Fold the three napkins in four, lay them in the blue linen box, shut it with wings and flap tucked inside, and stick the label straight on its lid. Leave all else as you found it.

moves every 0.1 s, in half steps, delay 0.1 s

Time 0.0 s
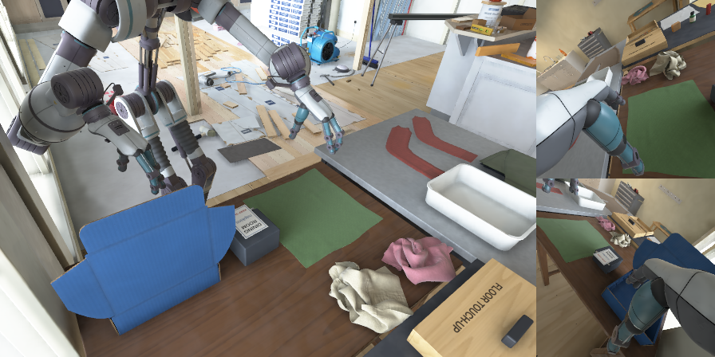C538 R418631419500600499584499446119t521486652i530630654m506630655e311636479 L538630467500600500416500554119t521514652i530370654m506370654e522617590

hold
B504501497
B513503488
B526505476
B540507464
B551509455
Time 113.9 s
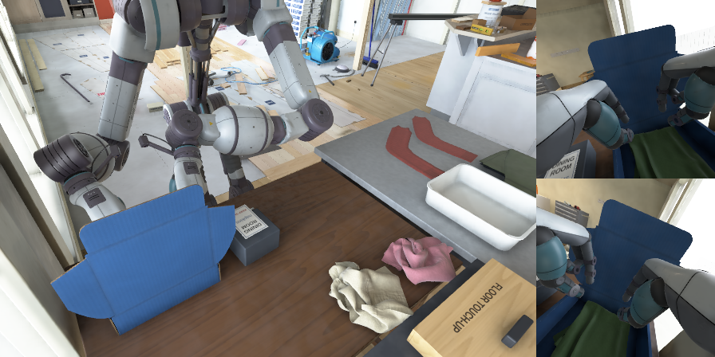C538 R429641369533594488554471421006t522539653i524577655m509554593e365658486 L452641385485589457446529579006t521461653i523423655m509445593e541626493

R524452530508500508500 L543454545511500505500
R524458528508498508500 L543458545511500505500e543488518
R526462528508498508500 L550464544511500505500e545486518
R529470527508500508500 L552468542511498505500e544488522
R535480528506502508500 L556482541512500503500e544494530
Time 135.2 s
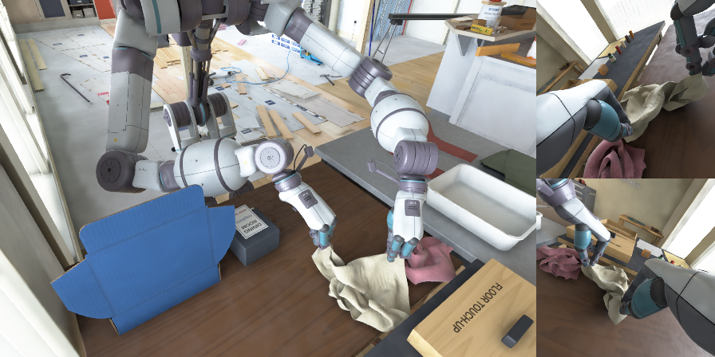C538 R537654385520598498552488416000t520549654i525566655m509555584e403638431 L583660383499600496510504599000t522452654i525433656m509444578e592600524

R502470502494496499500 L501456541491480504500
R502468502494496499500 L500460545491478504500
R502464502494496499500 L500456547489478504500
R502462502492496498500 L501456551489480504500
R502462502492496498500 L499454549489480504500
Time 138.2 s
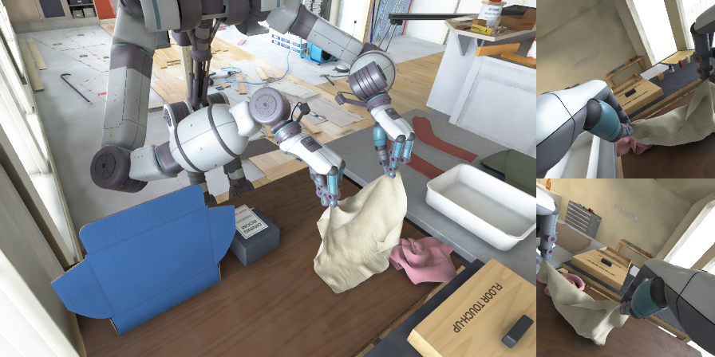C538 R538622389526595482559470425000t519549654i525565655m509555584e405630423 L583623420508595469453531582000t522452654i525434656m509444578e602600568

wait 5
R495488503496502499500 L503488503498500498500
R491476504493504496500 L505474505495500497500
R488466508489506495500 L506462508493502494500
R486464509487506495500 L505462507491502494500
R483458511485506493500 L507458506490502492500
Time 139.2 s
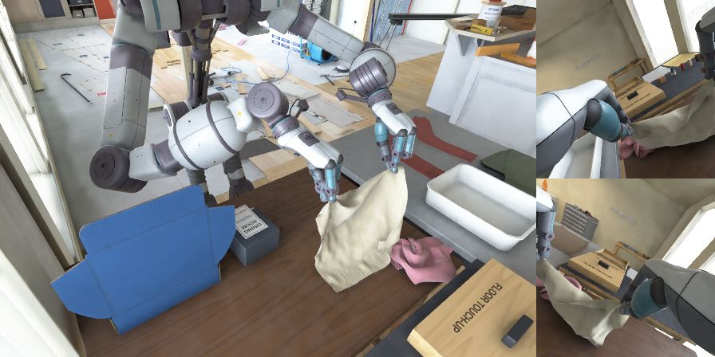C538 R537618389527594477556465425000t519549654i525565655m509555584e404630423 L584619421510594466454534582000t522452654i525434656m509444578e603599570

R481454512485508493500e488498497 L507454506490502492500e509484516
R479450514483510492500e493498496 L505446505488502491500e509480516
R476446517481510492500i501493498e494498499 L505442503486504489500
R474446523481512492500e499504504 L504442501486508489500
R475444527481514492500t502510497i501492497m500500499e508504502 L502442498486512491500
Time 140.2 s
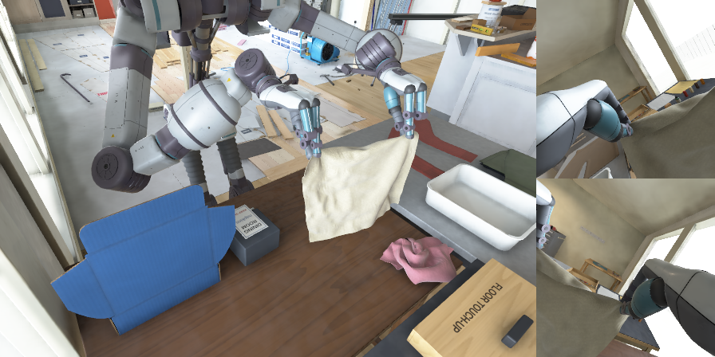C538 R526593399531578445536437431000t520549654i525565655m509555581e405631424 L587593420515582445473557578000t522452654i525434655m509444578e607590578

R484470525488512497500e521496497 L499470487491514496500
R485476521490510500500m500500499 L499476487493512496500
R487480520492508498500t502512497i501490497 L500480490493512496500
R493490513t502509498i501493498 L499490494
R497496505498502500500t502508498m500499502 L500494498
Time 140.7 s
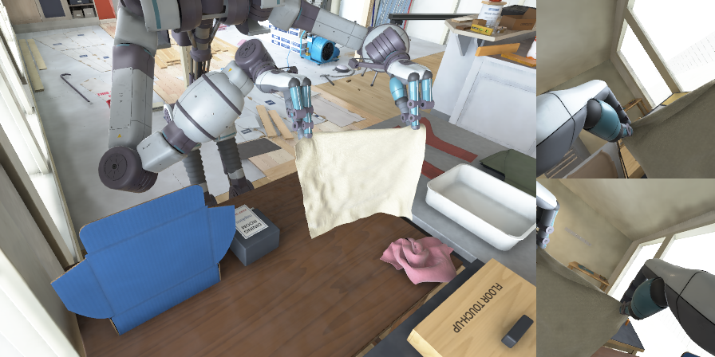C538 R521585405527571435527430434000t520549654i525565655m509556579e410631424 L586586417512577438485563576000t522453654i525434655m509444578e608587579

R500498500i501494498m500499504
hold
Rm500500503
Rt502510497i501494498
hold
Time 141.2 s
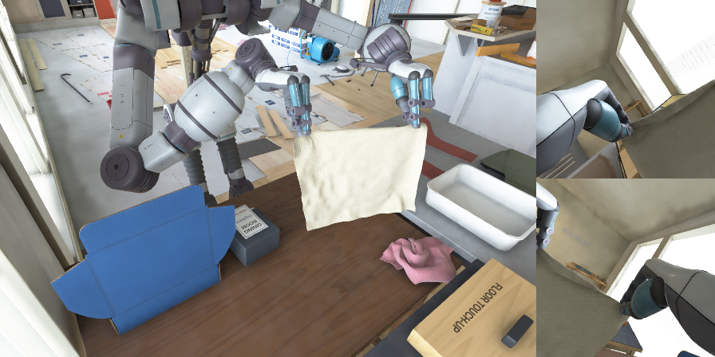C538 R521585405527571434527429435000t520548655i526564655m509555583e410631424 L586585416511577437486564575000t522453654i525434655m509444578e608587579

hold
hold
hold
hold
Rm500500501
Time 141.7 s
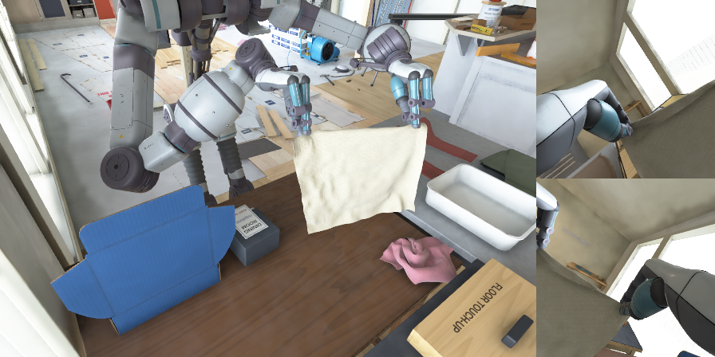C538 R521585405527571434527429435000t520548655i526564655m509555584e410631424 L586585416511577437486564575000t522453654i525434655m509444578e608587579

hold
hold
hold
hold
hold
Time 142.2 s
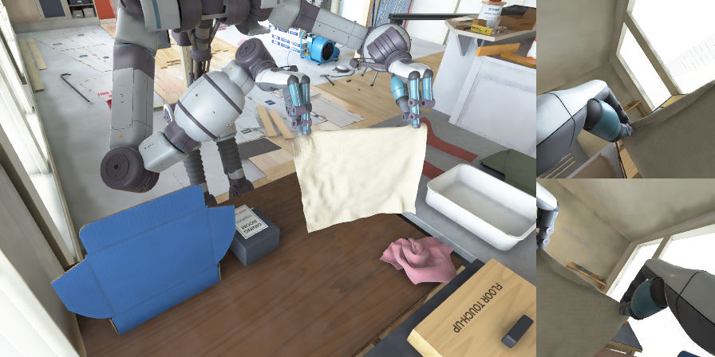C538 R521585405527571434527429435000t520548655i526564655m509555585e410631424 L586585416511577437486564575000t522453654i525434655m509444578e608587579

hold
hold
hold
hold
hold
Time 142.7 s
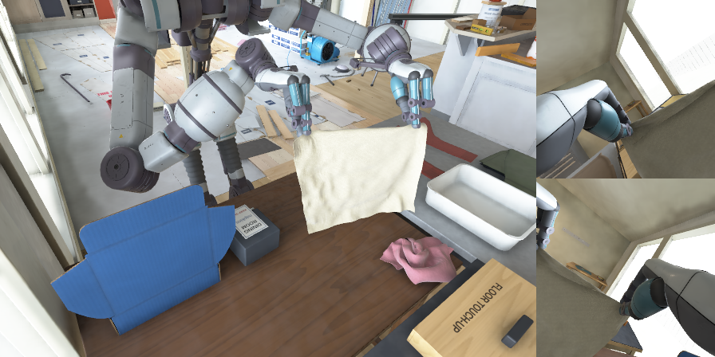C538 R521585405527571434527429435000t520548655i526564655m509555585e410631424 L586585416511577437486564575000t522453654i525434655m509444578e608587579

hold
hold
hold
R493504511500504500500 L494504488502506500500
R487506522502506500500 L487508477504514501500
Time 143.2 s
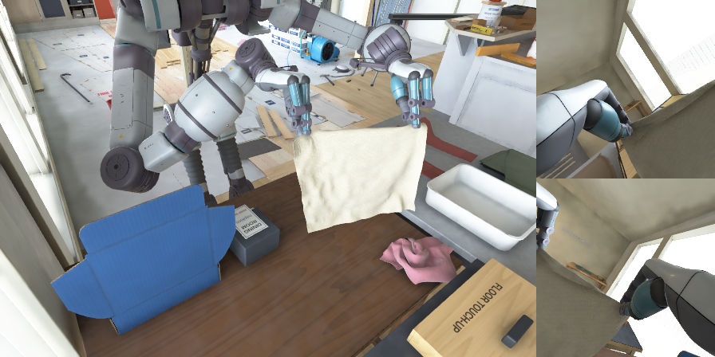C538 R521585405526571434527429435000t520548655i526564655m509555585e410631424 L586585416511577437486564575000t522453654i525434655m509444578e608587579

R484512527502508500500 L484510470504518501500
R484512525502508502500 L486514472504518499500
R486518526503510503500e521526527 L487516477504518499500
R490518526504510501500e526540547 L486516479504518501500
R492520525502510500500i501494498e527552561 L491520484506518501500
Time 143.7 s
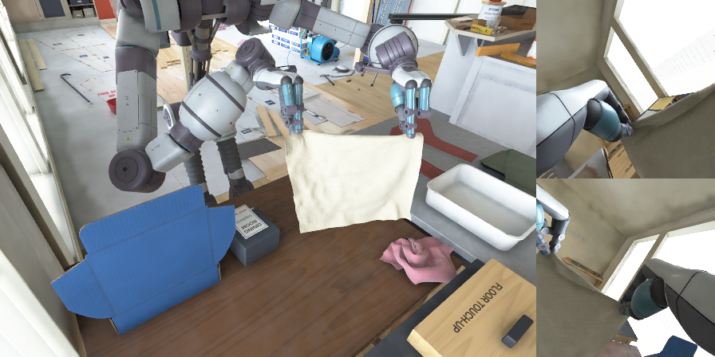C538 R517588412521572434522431431000t520548655i526564655m509555585e413635428 L582588410502579439498561579000t522453654i525434655m509444578e609584574

R493520523502508502500i500494498m500500499e524554567 L492522488506518501500
R493526521503508503500e521552570 L497526493506514501500
R496530520506506501500e518550574 L501530496504512501500
R500536518506506501500e511548578 L502536500506508499500
R502542517506504501500e507546579 L502542502506506499500
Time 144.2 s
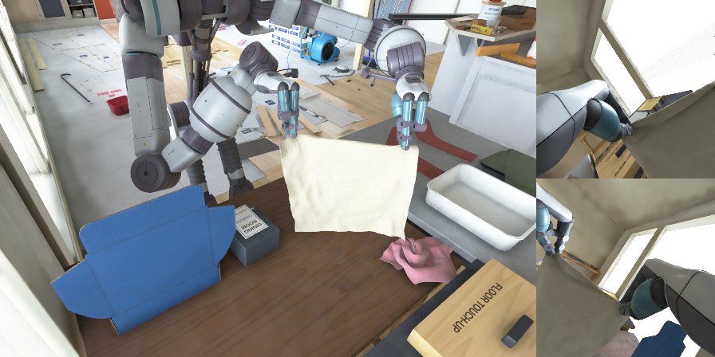C538 R515595417517575436519434428000t520548654i525564655m509555584e419648445 L581595408494582442508558581000t522453654i525434655m509444578e611578571

R504546517506504501500m500500501e501536562 L502544502506504499500
R506552518505504503500e494526544 L502552502506504499500e500498498
R508548520505502503500e493516529 L502548502506504499500
R507542524508502502500e496512528 L503544505506504499500
R506542528508502502500 L503544513506502499500
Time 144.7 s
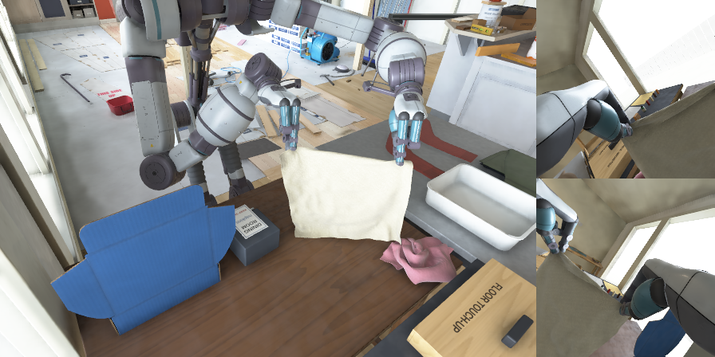C538 R517606422513578439518438424000t520548654i525564655m509555585e419656459 L581606408493585447512553584000t522453654i525434655m509444578e611577571

R507540532508502502500 L503538521506500499500
R508538537508500502500 L506538530506500499500
R508536539508500502500 L506538536506500499500t501486496
R507536541508502502500 L509536543506500499500
R509534541508502502500e506510528 L508534547508500500500
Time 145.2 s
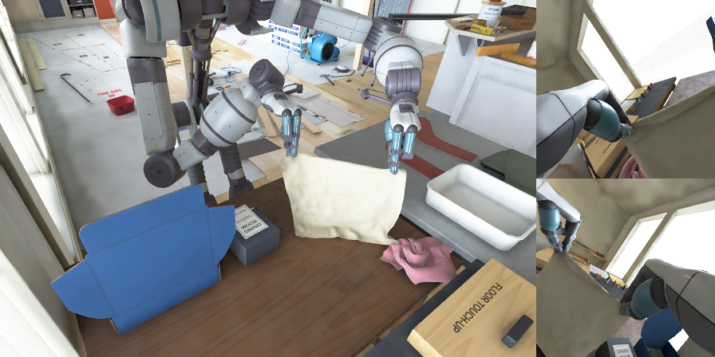C538 R518616431512582444518443420000t520548654i525564655m509555585e419660467 L582617415493587452512549587000t522452654i525434655m509444578e611578575

R509532543508502502500 L511532550508500500500
R509532541508500502500 L509532549506500499500
R509532541508500502500 L510534547506500499500
R509530541508500502500 L508532545506502499500
R508530539508502502500 L509528541508502500500
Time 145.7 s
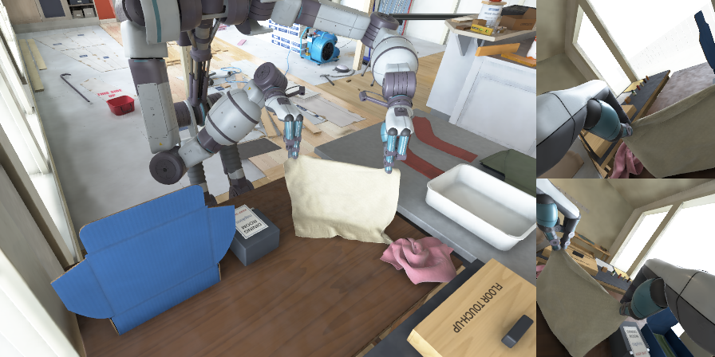C538 R521625441510586450518449416000t520548654i525564655m509555585e420662475 L585625427494590457512544589000t521452654i525434655m509444578e610576585

R508528537508502502500e508508526 L506528536508500500500
R509528535510502502500 L507526534511500498500
R509526535510502502500 L507528534511500498500
R507524532510502502500 L507524532510500500500
R507522532510502502500e509510553 L507524534508500500500
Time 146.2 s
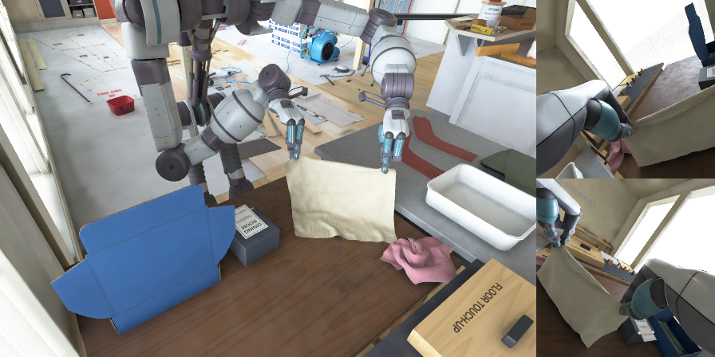C538 R523632450508589456517455412000t520548654i525563655m509555585e422664483 L587632437495593464513537592000t521452654i525434655m509444578e610574591

R507524532510502502500e508512574 L507522532509500498500
R507522534508502502500e506510567 L507522532509500498500
R507520532506502501500 L505522532508500500500
R508520530508500502500 L508520530508500500500
R506522528508502502500 L506520530508500500500
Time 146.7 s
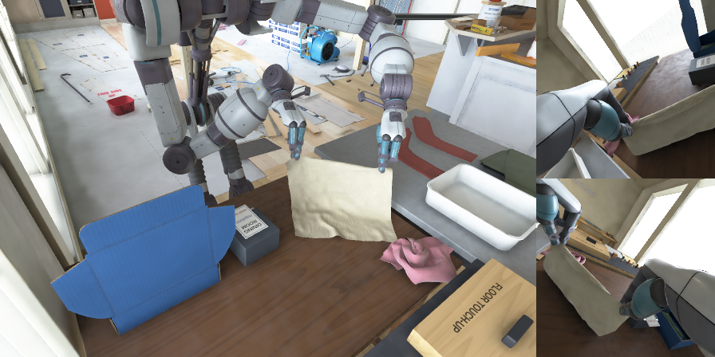C538 R525638459507592462516462409000t520548654i525563655m509555585e425666497 L589638445496595470513530594000t521452654i525434655m509444578e609573596

R506518528508502502500e506504546 L506518528509500498500
R504510519e505504542 L504512519506500499500
R502504509
hold
hold
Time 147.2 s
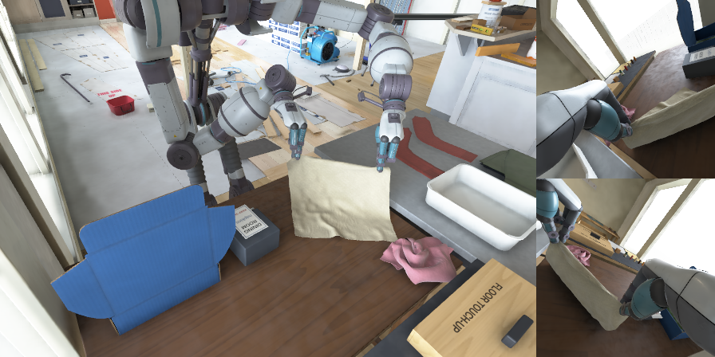C538 R526641464505594466516466407000t520548654i525563655m509555585e426667505 L590641450496597475514526596000t521452654i525434655m509444578e609572599

hold
hold
hold
L500500500
hold
hold
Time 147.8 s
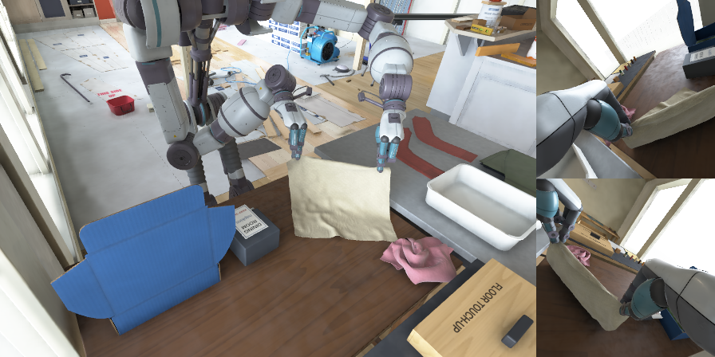C538 R526641463505594466516466407000t520548654i525563655m509555585e426667505 L590641450496597475514526596000t521452654i525434655m509444578e609572599

R500502492502500500500 L501504494502500498500
R500506480506500501500 L503510488504498499500
R503510470508500502500 L504516480506496499500
R504512466510500500500 L503516476506496499500
R504512466510498500500 L504516474507496497500
R502512464510498500500 L505516477509496498500e506504464
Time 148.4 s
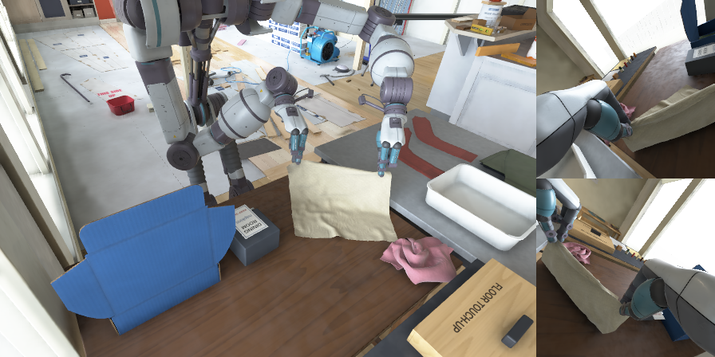C538 R526643459505596471516471406000t520548654i525563655m509555585e426667504 L590643447497598478512522597000t521452654i525434655m509444578e610574594

R502512462510500502500e504496466 L504516474509498498500
R503512460510500502500e505494458 L505516470509498498500
R506514456510500502500e506494464 L505516466511498498500
R504518454512500501500e508498481 L506518464511496498500
R507516452512500501500e510496482 L507514461511496498500
